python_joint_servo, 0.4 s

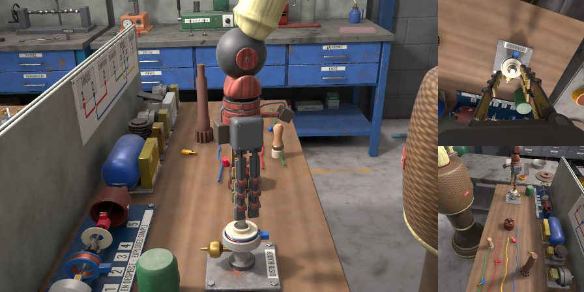R joints -30 25 41 90 0 23 -5, 491 266 952, 1 0 -100, -57 82 0, 46. Torso joints 401. Camera 278 955 1391, 32 -85 -41, -94 -33 -3
arm.servo_j([-0.522, 0.429, 0.709, 1.577, -0.002, 0.409, -0.082])
arm.gripper.move(0.046)
torso.move(0.401)

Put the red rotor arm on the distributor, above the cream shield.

arm.servo_j([-0.357, 0.383, 0.693, 1.605, 0.004, 0.451, -0.067])
arm.gripper.move(0.049)
